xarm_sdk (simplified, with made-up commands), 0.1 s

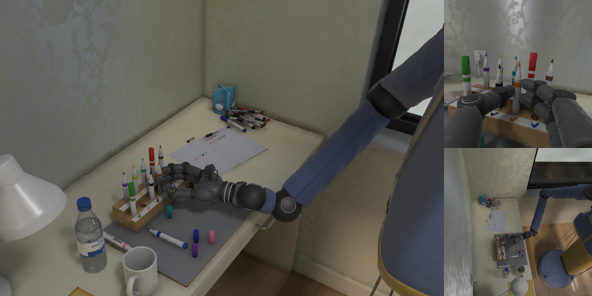R 789 -190 101, 98 19 -1, 19 -98 2, 9, tips 0 -17 176, 15 15 178, -15 14 178. Base. Camera 151 670 922, 39 -74 -56, -87 -48 3
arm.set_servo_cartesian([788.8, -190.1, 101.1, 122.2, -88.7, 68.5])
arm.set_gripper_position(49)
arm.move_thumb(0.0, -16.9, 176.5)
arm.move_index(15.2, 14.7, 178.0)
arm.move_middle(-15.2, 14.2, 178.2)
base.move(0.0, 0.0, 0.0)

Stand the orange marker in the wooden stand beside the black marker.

arm.set_servo_cartesian([788.7, -191.2, 94.4, 124.2, -88.7, 66.4])
arm.set_gripper_position(0)
arm.move_thumb(0.0, -13.1, 174.6)
arm.move_index(15.2, 11.1, 176.8)
arm.move_middle(-15.2, 10.6, 176.8)
base.move(0.0, -0.1, 0.0)
